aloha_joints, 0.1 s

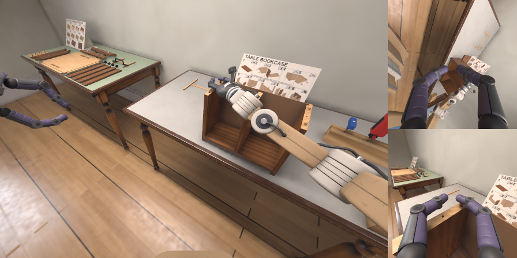R joints 57 14 -55 73 7 -32 137, 708 -98 292, 96 27 -10, 27 -96 0, 14, tips 0 -17 146, 0 14 146. L joints 99 75 -54 120 -84 16 -44, 405 329 358, 52 -42 -74, 82 0 57, 16, tips 0 16 146, 0 -16 146. Torso joints 494. Base. Head 0 44. Camera 100 2 588, 72 0 -69, 0 -100 0
[1.727, 1.301, -0.950, 2.095, -1.462, 0.286, -0.770, 0.13, 0.000, 0.016, 0.146, 0.000, -0.016, 0.146, 0.993, 0.243, -0.955, 1.267, 0.125, -0.561, 2.387, 0.11, 0.000, -0.017, 0.146, 0.000, 0.014, 0.146, 0.494, 0.000, 0.000, 0.000, -0.002, 0.767]

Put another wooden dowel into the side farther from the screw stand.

[1.727, 1.297, -0.951, 2.091, -1.463, 0.284, -0.772, 0.13, 0.000, 0.016, 0.146, 0.000, -0.016, 0.146, 0.991, 0.243, -0.982, 1.238, 0.127, -0.550, 2.412, 0.13, 0.000, -0.016, 0.146, 0.000, 0.016, 0.147, 0.494, 0.000, 0.000, 0.000, -0.002, 0.767]
